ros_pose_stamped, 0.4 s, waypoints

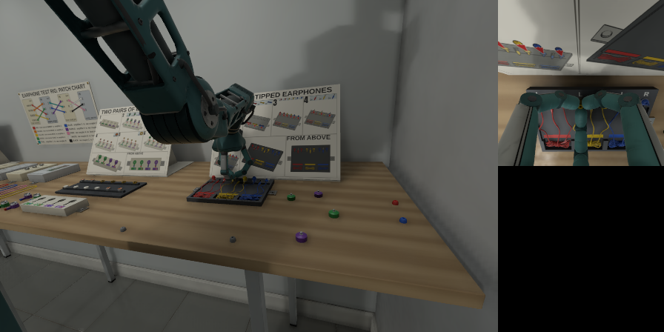R 284 474 19, 2 3 -100, 47 -88 -2, 7, tips 0 -12 136, 10 6 136, -10 6 135. Base. Camera 195 -172 255, 20 93 -30, 97 -24 -10
pose: {position: {x: 0.2836, y: 0.4743, z: 0.0194}, orientation: {x: -0.971, y: -0.240, z: -0.016, w: 0.013}}
gripper: {position: 0.0065}
thumb: {thumb_x: 0.0000, thumb_y: -0.0117, thumb_z: 0.1361}
index: {index_x: 0.0096, index_y: 0.0055, index_z: 0.1364}
middle: {middle_x: -0.0103, middle_y: 0.0059, middle_z: 0.1351}
base: {forward: 0.0000, left: 0.0000, turn_left: 0.000}

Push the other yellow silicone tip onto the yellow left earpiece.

pose: {position: {x: 0.2829, y: 0.4729, z: 0.0197}, orientation: {x: -0.971, y: -0.240, z: -0.015, w: 0.012}}
gripper: {position: 0.0000}
thumb: {thumb_x: 0.0000, thumb_y: -0.0097, thumb_z: 0.1357}
index: {index_x: 0.0065, index_y: 0.0035, index_z: 0.1344}
middle: {middle_x: -0.0064, middle_y: 0.0020, middle_z: 0.1316}
